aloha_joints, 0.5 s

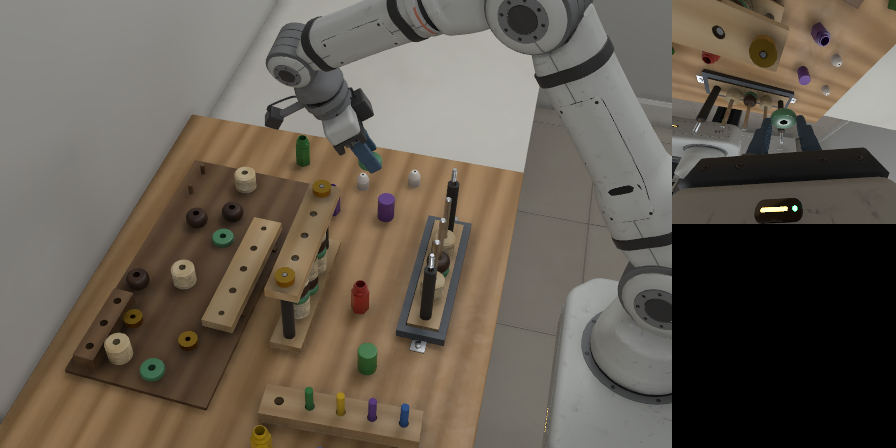R joints 15 31 96 -18 77 -32, 500 -189 199, -44 -19 -88, 41 -91 -1, 35. Torso joints 509. Base. Camera 274 777 1082, 19 -66 -72, -96 -27 -1
[0.265, 0.534, 1.670, -0.312, 1.347, -0.558, 0.32, 0.509, 0.000, 0.000, 0.000]

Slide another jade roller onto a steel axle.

[0.366, 0.414, 1.868, -0.200, 1.329, -0.343, 0.00, 0.509, 0.000, 0.000, 0.000]
